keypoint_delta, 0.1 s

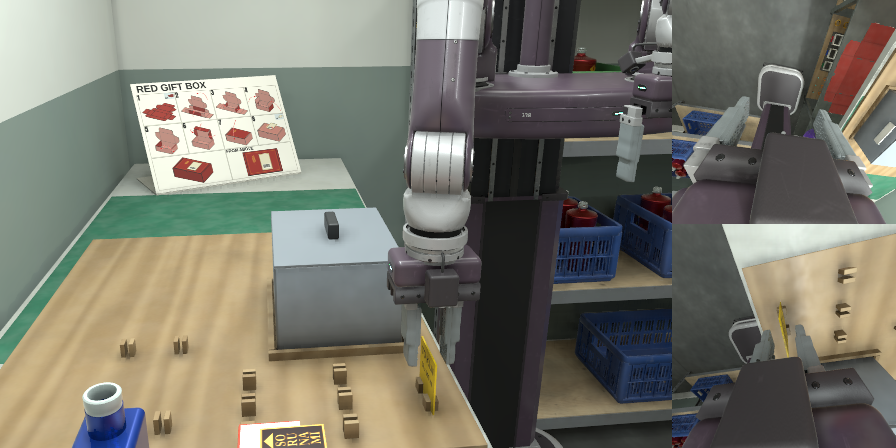R 108 380 643, 0 100 0, -99 0 -11, 33. L 434 206 810, 0 100 0, -99 0 -12, 94. Base. Camera 1277, 0 33 94, 100 0 0

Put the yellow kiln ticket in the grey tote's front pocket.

R500503501500500500500500499 L500500501 B500500500
